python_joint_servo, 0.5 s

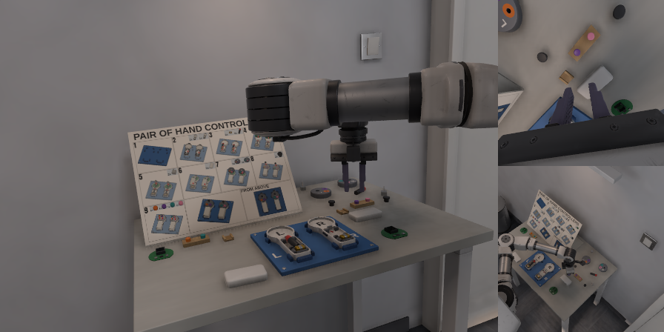R joints -57 90 93 116 91 87 -25, 678 -4 76, -1 1 -100, -56 -83 0, 27. Torso joints 590. Base. Camera -54 492 361, 93 -28 -23, -31 -95 -9
arm.servo_j([-1.000, 1.575, 1.630, 2.027, 1.588, 1.525, -0.428])
arm.gripper.move(0.027)
torso.move(0.590)
base.move(0.000, 0.000, 0.000)

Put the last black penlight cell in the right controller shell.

arm.servo_j([-0.599, 1.551, 1.641, 1.558, 1.592, 1.502, 0.081])
